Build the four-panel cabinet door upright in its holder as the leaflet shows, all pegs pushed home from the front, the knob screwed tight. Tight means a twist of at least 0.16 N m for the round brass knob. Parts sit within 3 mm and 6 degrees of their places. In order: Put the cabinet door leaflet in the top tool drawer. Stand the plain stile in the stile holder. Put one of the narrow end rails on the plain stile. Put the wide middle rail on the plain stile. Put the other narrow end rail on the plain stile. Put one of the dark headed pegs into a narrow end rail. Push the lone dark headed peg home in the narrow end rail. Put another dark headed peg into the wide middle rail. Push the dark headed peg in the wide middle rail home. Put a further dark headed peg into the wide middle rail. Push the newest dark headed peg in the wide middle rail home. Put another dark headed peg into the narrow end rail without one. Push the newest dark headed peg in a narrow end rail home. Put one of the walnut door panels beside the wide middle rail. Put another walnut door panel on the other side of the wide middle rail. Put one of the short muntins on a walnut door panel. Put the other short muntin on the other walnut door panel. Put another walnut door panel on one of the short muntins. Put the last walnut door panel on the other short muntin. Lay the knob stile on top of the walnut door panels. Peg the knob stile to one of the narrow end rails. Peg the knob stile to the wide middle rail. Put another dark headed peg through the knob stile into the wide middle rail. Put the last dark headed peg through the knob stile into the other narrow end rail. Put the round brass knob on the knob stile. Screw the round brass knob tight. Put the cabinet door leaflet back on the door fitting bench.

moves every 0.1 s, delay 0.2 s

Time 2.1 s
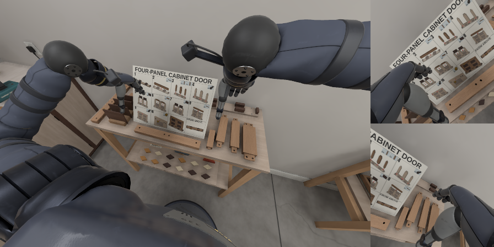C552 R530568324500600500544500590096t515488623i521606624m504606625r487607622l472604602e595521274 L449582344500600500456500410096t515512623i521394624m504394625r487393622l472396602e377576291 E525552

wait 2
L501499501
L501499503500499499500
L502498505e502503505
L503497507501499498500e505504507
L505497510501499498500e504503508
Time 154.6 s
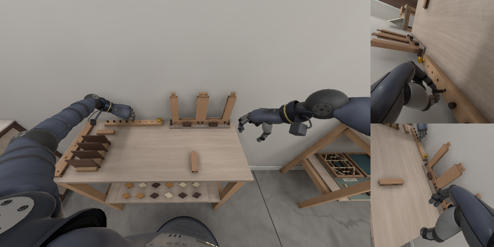C548 R564598326500600500429500571056t515511625i523582626m506582625r490540566l478539559e631540249 L415639393512587549403499526002t515465624i516441625m506456570r490460561l479460556e388580303 E512547

L524497494508515515500
L529503492510518518500
L532505491511520520500
L531506491511520520500t501494498i500505498r500499499
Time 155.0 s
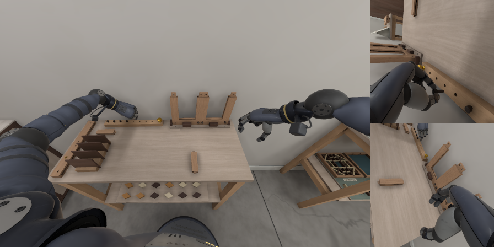C548 R564598326500600500429500571056t515511625i523582626m506582625r490540566l478539559e632540249 L423636391506583555411479541002t515465624i516441626m506456568r490459561l479460555e385576301 E512547

L531505491511520520500i500506498m500500499l500500499
L531506490511520520500t501493498i501507498m500500498r500499498l500499498
L531506491511521520500t501496499i501504499e507496509
L531506491511521521500m500500499l501500500
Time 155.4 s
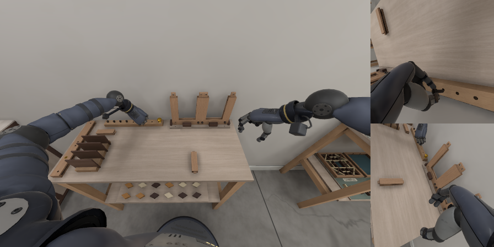C548 R564598326500600500429500571056t515511625i523582626m506582625r490540566l478539559e631540249 L436638387501573568438447558001t515465624i516441625m506456567r490459560l479460554e386575302 E512547

L531505491511520521500m500500501r500500501l500500501
L531506491511520520500i500504499
L530506491511520520500l500500501
L530506491511520520500m500500501
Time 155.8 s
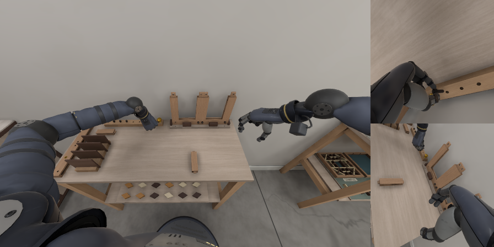C548 R564598326500600500429500571056t515511625i523582626m506582625r490540566l478539559e631540249 L450640383504561580478423560002t515465624i516441625m507456566r490458559l479459554e390574307 E512547

L530506491512520521500
L530506492512520521500
L530506492511520520500i501505498
L530506492511520520500
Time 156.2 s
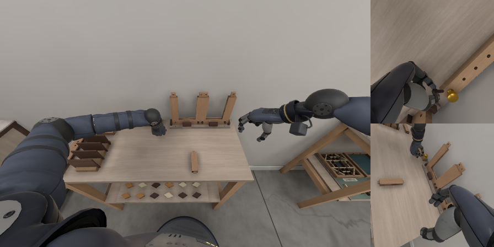C548 R564598326500600500429500571056t515511625i523582626m506582625r490540566l478539559e631540249 L463643379513548587521413545002t515465624i516441626m507456567r490458560l479459554e398577312 E512547

L529506492511520520500i501504499
L527505492511519519500i500505499
L523504495509516517500i500504499e523502510
L519503500507513513500
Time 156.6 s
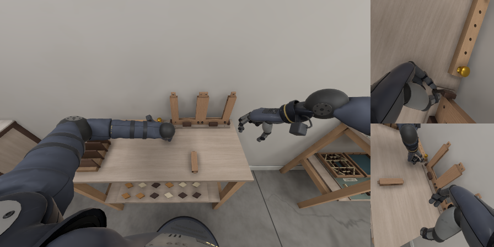C548 R564598326500600500429500571056t515511625i523582626m506582625r490540566l478539559e631540249 L478645375529538588560421514002t516465624i516441625m507456568r490458560l479459554e411581319 E512547

L511502509504508508500i501505499
L504501514502503504500i501504499
L501500511
hold
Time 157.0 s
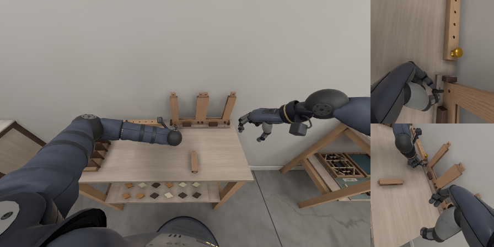C548 R564598326500600500429500571056t515511625i523582626m506582625r490540566l478539559e631540249 L484646378535536587571429500002t516465624i516441626m507456568r490458560l479459554e417581321 E512547

hold
hold
hold
L500500503499498500500
L501499506499496500500
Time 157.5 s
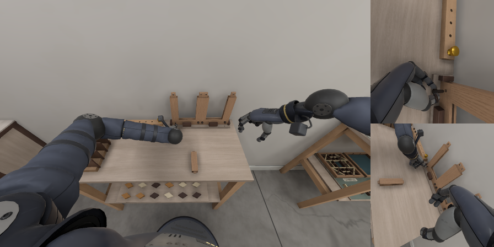C548 R564598326500600500429500571056t515511625i523582626m506582625r490540566l478539559e631540249 L484646379535535587571430500002t516465624i516441626m507456568r490458560l479459554e418581321 E512547

L501499507
L500500506
L500500504
hold
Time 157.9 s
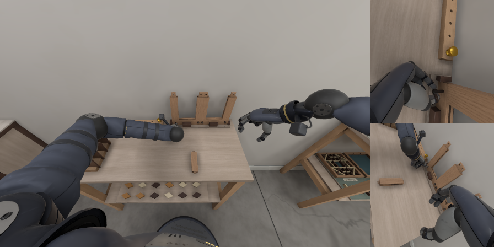C548 R564598326500600500429500571056t515511625i523582626m506582625r490540566l478539559e631540249 L484646382532536588571430503002t516465624i516441626m507456568r490458560l479459554e420581322 E512547

hold
hold
L500500504
L500500507
L500499505
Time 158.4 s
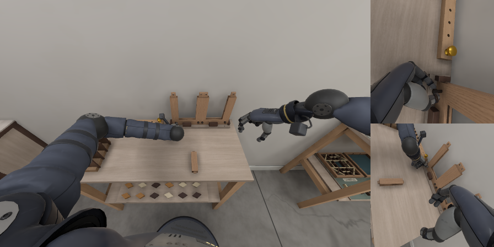C548 R564598326500600500429500571056t515511625i523582626m506582625r490540566l478539559e631540249 L484646383532536588571430503002t516465624i516441626m507456568r490458560l479459554e420581322 E512547

hold
hold
L500500500
hold
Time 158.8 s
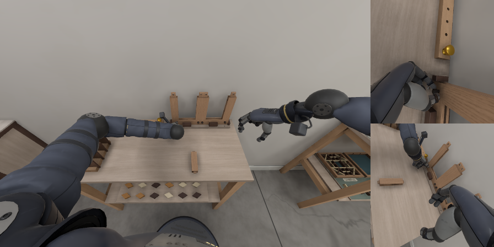C548 R564598326500600500429500571056t515511625i523582626m506582625r490540566l478539559e631540249 L484646384532536588571430503002t516465624i516441626m507456568r490458560l479459554e421581322 E512547

Lt501497500
Lt500499500i500501500
Lt500501500i500499500
Lt500502500i500498500
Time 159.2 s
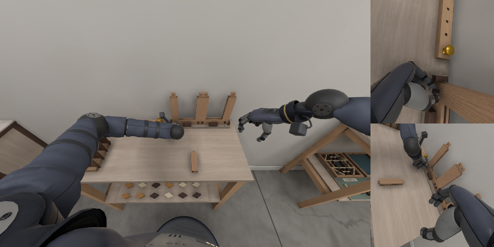C548 R564598326500600500429500571056t515511625i523582626m506582625r490540566l478539559e631540249 L484646385532536588571430503002t516466625i516441626m507456568r490458560l479459554e421581322 E512547

Lt500503500i500497500
Lt500504500i500496500
Li499497500m500500502r500500502l500500501
Lm500501503r500502503l500501503
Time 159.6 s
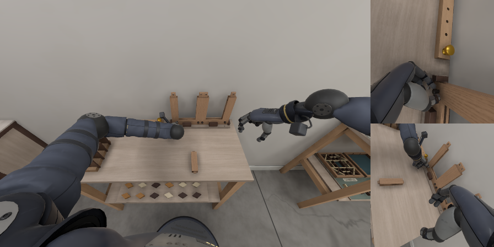C548 R564598326500600500429500571056t515511625i523582626m506582625r490540566l478539559e631540249 L484646385532536588571430503005t516467625i516439626m507456568r490458560l479459554e421581322 E512547

Lm500501504r500501505l500501504
Lm500501503r500501503l501501503
Lm500500502r500500502l500500502
Lm500500502r500500501l500500501
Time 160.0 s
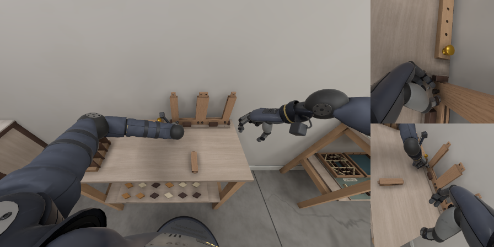C548 R564598326500600500429500571056t515511625i523582626m506582625r490540566l478539559e631540249 L484646385532536588571430503009t516470624i515436626m507457570r491460563l478460557e421581322 E512547

L500500499
L500500492m499499502r500500501
L500499486
L504495488
L508491494
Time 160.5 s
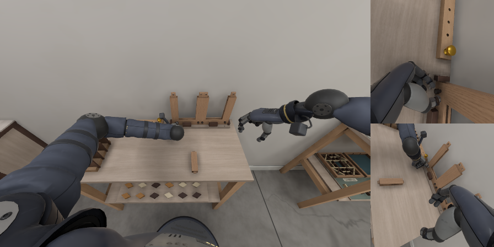C548 R564598326500600500429500571056t515511625i523582626m506582625r490540566l478539559e631540249 L484646382532536587571430503009t516470624i515436626m506457574r491460566l478461559e420581322 E512547

L508492501500499500500
L504497505
L501499507
L500499507
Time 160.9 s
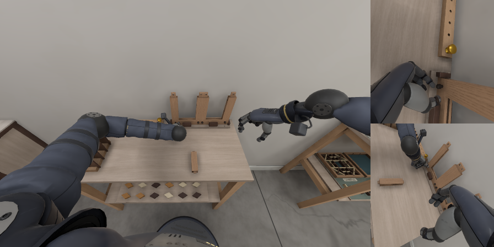C548 R564598326500600500429500571056t515511625i523582626m506582625r490540566l478539559e631540249 L487643381531536588571430504009t516470624i515436626m506456574r491460566l478461559e421581323 E512547

L500499504
hold
hold
L500498488
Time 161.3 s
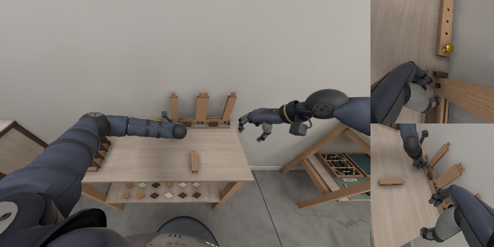C548 R564598326500600500429500571056t515511625i523582626m506582625r490540566l478539559e631540249 L487643383531536588571430504009t516470624i515436626m506456574r491460566l478461559e422581323 E512547

L500495476
L500483466e491493500
L500469462
L501462460
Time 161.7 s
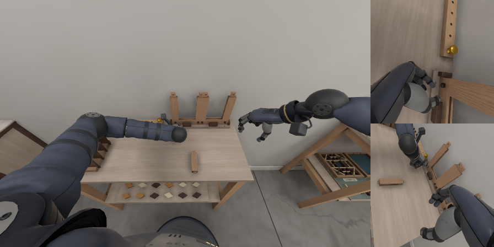C548 R564598326500600500429500571056t515511625i523582626m506582625r490540566l478539559e631540249 L487641376531536588571430504009t516470624i515436626m506456574r491460566l478461559e421581322 E512547

L501461459e496481504
L501461460e503469509
L501464462e509463511
L500471470e510466509
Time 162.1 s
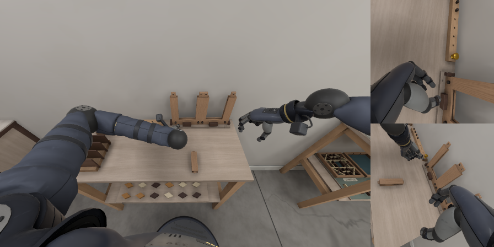C548 R564597326500600500429500571056t515511625i523582626m506582625r490540566l478539559e631540249 L487624358532536588571430503009t516470624i515436626m506456574r491460566l478461559e417574323 E512547

L500479479e510475506
R499500500 L500489489e506488503
Le504496501
hold
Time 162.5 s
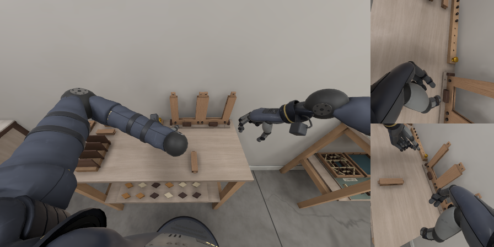C548 R563598326500600500429500571056t515511625i523582626m506582625r490540566l478539559e631540249 L487613346532536588571430503009t516470624i515436626m506456574r491460566l478461559e421560327 E512547

R500500500
hold
L500499500500499499500
L500498503500497497500
L499497506500494494500
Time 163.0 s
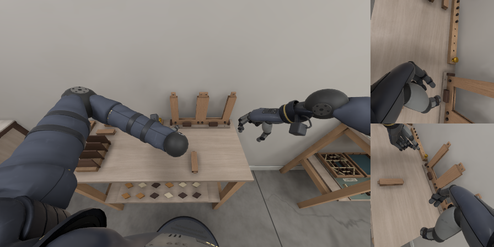C548 R563598326500600500429500571056t515511625i523582626m506582625r490540566l478539559e631540249 L487613346531536588571430504009t516470624i515436626m506456574r491460566l478461559e421560327 E512547

L498496509499490491500
L498493513499487488500
L497491516499484486500e490506497
L494490518499481483500e489510495
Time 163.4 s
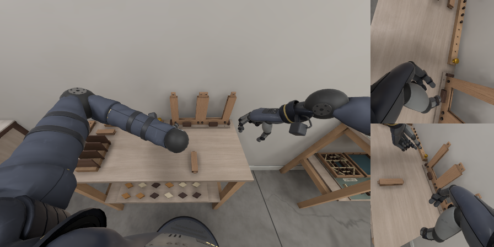C548 R563598326500600500429500571056t515511625i523582626m506582625r490540566l478539559e631540249 L486612349525534591562422512009t516470624i515436626m506456574r491460566l478461559e419561326 E512547

L491488521499477481500e488509495
L487486523498474478500e486509493
L484485524498472476500e484510492
L479484526498470475500e482508491
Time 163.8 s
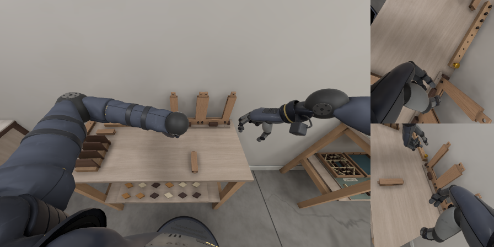C548 R563597326500600500429500571056t515511625i523582626m506582625r490540566l478539559e631540249 L483607357507532594538411527009t516470624i515436626m506456574r491460566l478461559e416563325 E512547

L475482526497468473500e482508490
L471481525497465472500e481509489
L466481524497464471500e482510488
L462479523496464470500e481508487
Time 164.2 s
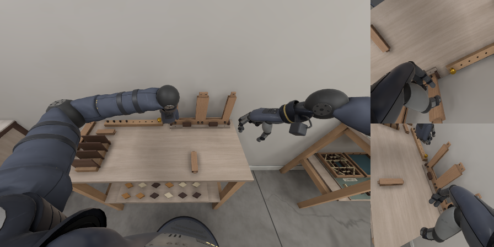C548 R563598326500600500429500571056t515511625i523582626m506582625r490540566l478539559e631540249 L473600368478540589486408537010t516470624i515436626m506456574r491460566l478461559e408567321 E512547

L460478521496464470500e480505486
L457477519496464470500e480505485
L455476516496464470500e481505485
L455475513496466470500e481504484
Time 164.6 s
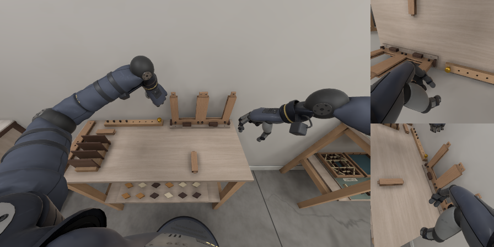C548 R563598326500600500429500571056t515511625i523582626m506582625r490540566l478539559e631540249 L457592377456561566431430519009t516470624i515436626m506456574r491460566l478461559e400571316 E512547

L455474511496468470500e483503485
L455474509496470471500e484502485
L455474505497472473500e484501485
L457474503497474475500e485500485
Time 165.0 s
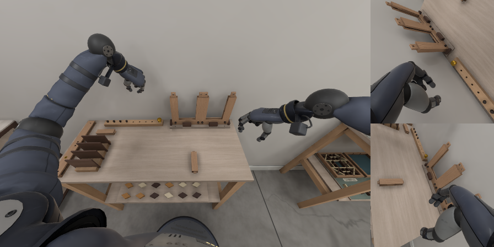C548 R563598326500600500429500571056t515511625i523582626m506582625r490540566l478539559e631540249 L437582383463585538407469479009t516470624i515436626m506456574r491460566l478461559e392573309 E512547

L460474501497477476500e487500486
L463475499498480478500e489499488
L467478498499483481500e490499489
L472481498499486484500e492499491
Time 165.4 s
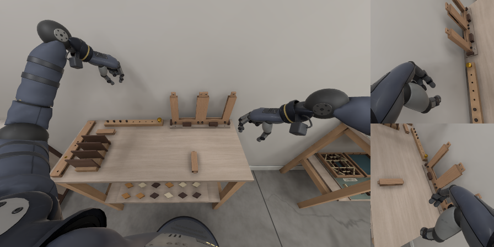C548 R563597326500600500429500571056t515511625i523582626m506582625r490540566l478539559e631540249 L419571384489597522417503444009t516470624i515436626m506456574r491460566l478461559e386572303 E512547

L477484497499489487500e494499493
L483487497500492489500
L488491498500495493500
L493495499500497496500
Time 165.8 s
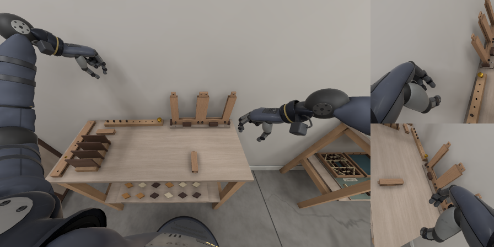C548 R563597326500600500429500571056t515511625i523582626m506582625r490540566l478539559e632540249 L407562383510598520435521427009t516470624i515436626m506456574r491460566l478461559e382572299 E512547

hold
hold
hold
hold
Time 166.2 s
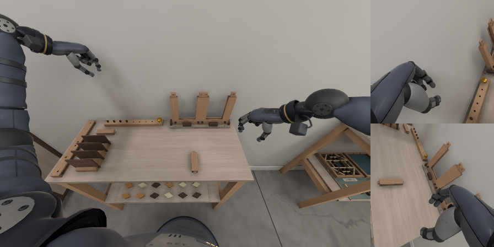C548 R563598326500600500429500571056t515511625i523582626m506582625r490540566l478539559e631540249 L404560383516596521441526424009t516470624i515436626m506456574r491460566l478461559e381572297 E512547

R498501500
R496503502500500498500e499502505
R493505504501500497500e498507509
R490506506501501497500e497513513
R488506508502501497500e496516515
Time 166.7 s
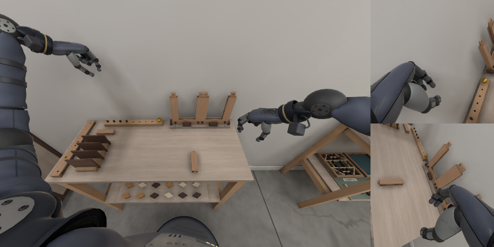C548 R563598327501600500429501571056t515511625i523582626m506582625r490540566l478539559e631540250 L404560383516596521441526424009t516470624i515436626m506456574r491460566l478461559e381572298 E512547

R486506510503502496500e495519517
R484506512504504497500e493524519
R483505515505506499500e493529519
R483503516506508501500e491533517 Le500499499
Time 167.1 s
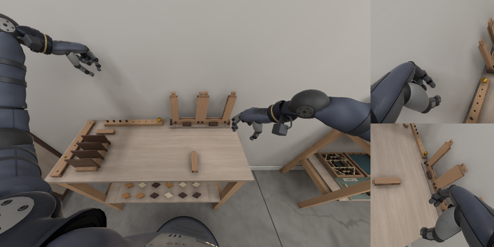C548 R558600330506600503431502572056t515511625i523582626m506582625r490540566l478539559e629546257 L404559383516597521441526424009t516470624i515436626m506456574r491460566l478461559e381572298 E512547

R485501517507510503500e490535514
R488499517507512504500e490536511
R491497517507514506500e489537508
R495497517507515507500e489537504
